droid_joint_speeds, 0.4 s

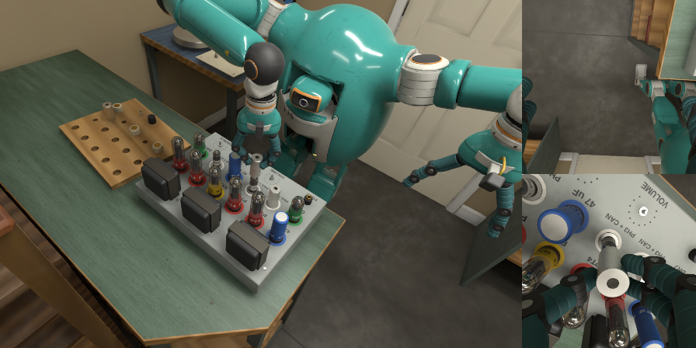R joints 117 37 -83 97 109 -82 -46, 407 27 167, -2 3 -100, -62 78 3, 17, tips 0 -17 145, 12 18 147, -12 17 146. L joints 101 107 -64 114 -64 104 -56, 342 401 273, 0 0 -100, 0 -100 0, 126, tips 0 75 145, 12 -74 147, -12 -74 147. Torso joints 467. Base. Camera 824 298 650, -59 -35 -73, -61 79 11

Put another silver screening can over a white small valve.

[0.04, 0.01, -0.06, 0.01, 0.02, 0.05, 0.00, 0.98, 0.000, 0.000, 0.000, 0.000, 0.000, 0.000, 0.000, 0.000, 0.000, 0.02, 0.01, 0.02, 0.00, 0.01, 0.01, 0.00, 0.00, 0.000, 0.000, 0.000, 0.000, 0.000, 0.000, 0.000, 0.000, 0.000, -0.004, 0.000, 0.000, 0.000]
